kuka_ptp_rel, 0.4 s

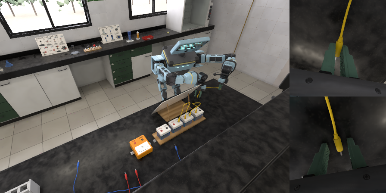R joints 122 4 -91 91 84 -96 -48, 482 33 16, 15 -13 -98, 71 71 1, 34. L joints 135 47 -97 101 101 -92 -100, 519 248 86, 1 -1 -100, -45 89 -1, 10. Torso joints 376. Base. Camera 1438 -790 956, -75 21 -63, 29 96 -3

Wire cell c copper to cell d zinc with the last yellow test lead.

R: PTP_REL {A1 -0.13, A2 -0.22, A3 -0.08, A4 -0.20, A5 -0.10, A6 0.02, A7 0.04}
R: GRIP(0.5)
L: GRIP(0.0)
